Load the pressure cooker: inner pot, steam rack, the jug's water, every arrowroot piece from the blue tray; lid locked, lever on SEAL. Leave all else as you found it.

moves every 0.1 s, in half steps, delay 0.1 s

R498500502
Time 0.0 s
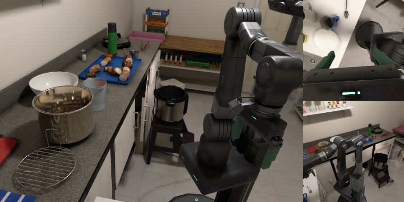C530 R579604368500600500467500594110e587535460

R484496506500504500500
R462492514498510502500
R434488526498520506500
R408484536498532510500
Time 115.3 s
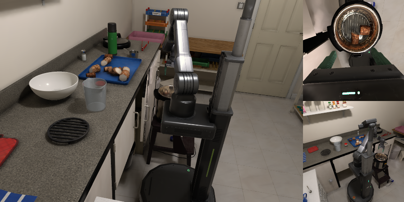C530 R556683675499600500599501489100e549558609

hold
hold
R482484484500498500497
R464468468
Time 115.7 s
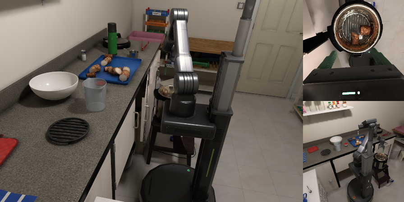C530 R556682674499600500599501490100e548557608

R444450450
R430436436500498500500
R422428428500496500497
R418424426500496500500
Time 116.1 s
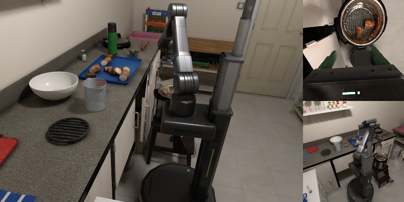C530 R542670663500600500600500491094e542545593

R416424424500496500500
R416424422498496500500
R418424420498494500500
R418424420500494502500
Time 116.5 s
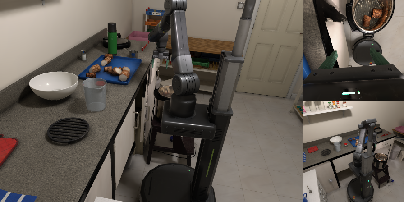C530 R524654646500600500600500495094e538535573

R416428418500494502500
R412434416498494500500
R404448416498494500500
R398462418500494502500
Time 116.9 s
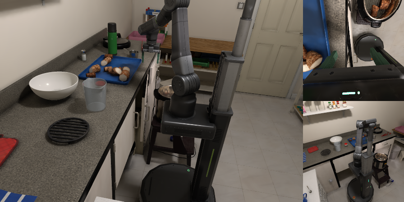C530 R505639628500600501600500499094e538529556

R394480419500496502500
R392492421498496500500
R396502429498496500500
R408510436
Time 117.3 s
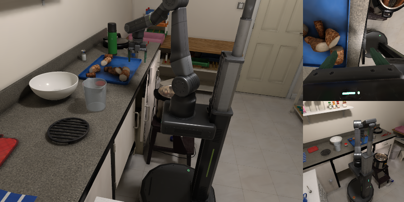C530 R481635610500600501600500503094e532529550

R430512452498498502500
R454510468
R478506484
hold
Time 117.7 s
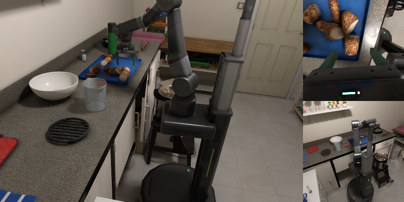C530 R468637601500600500600500504094e527530549

hold
hold
hold
hold
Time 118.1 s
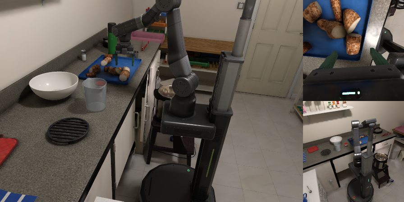C530 R468638601500600500600500504094e527530549

R502498500
hold
hold
hold
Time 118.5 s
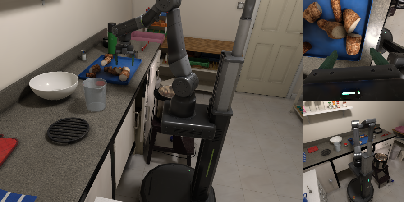C530 R468637601500600500600500504094e527530549

R500524496
R500550494
R500564494
R500566496
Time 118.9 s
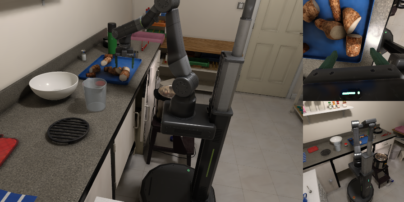C530 R468645600500600500600500504094e523532551

R500554498
R502536498
R504518498
hold
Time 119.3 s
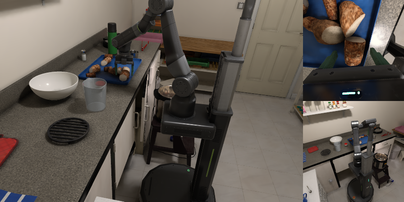C530 R467656600500600500600500504094e518535554

hold
R500498498500500500497
hold
hold
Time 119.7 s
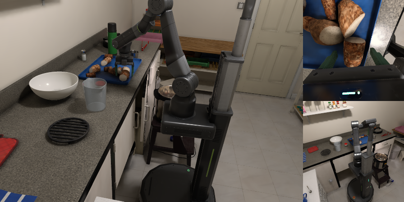C530 R467656600500600500600500504094e518535554

hold
hold
R502498500500500500497
hold
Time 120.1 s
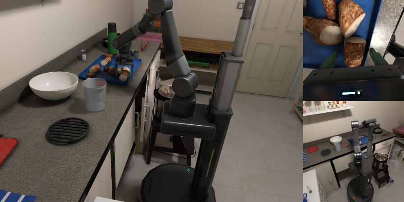C530 R467656600500600500600500504088e518535554

R502500498502500500497
hold
R502498498500500500497
hold
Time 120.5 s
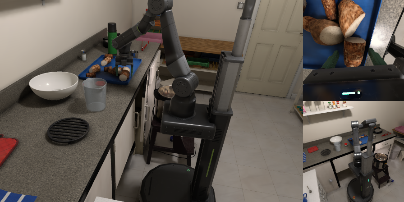C530 R467656600500600500600500504082e518535554

R502498498500500500497
hold
R502498498500500500497
hold
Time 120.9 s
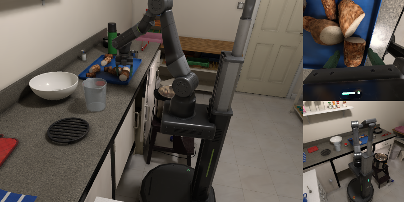C530 R467656600500600500600500504076e518535554

R502500500500500500497
hold
R500498498500500500497
hold
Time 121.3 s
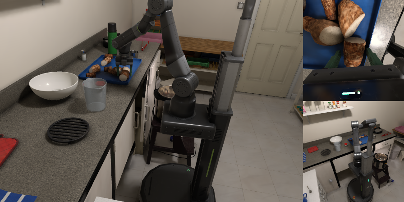C530 R467656600500600500600500504070e517535554

R502498498500500502497
hold
R502500498500500500497
hold
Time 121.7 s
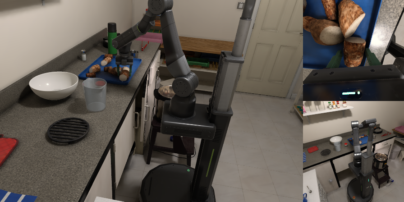C530 R467656600500600500600500504064e518535554

R502498498500500500497
hold
R502498500500500500497
hold
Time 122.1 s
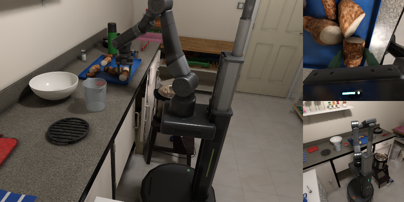C530 R467656600500600500600500504060e518535554

R502500498500500500497
hold
R502500498500500500497
hold
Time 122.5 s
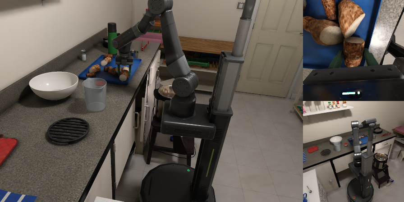C530 R467656600500600500600500504058e518535554

R502500498500500500497
hold
R502500498500500500497
hold
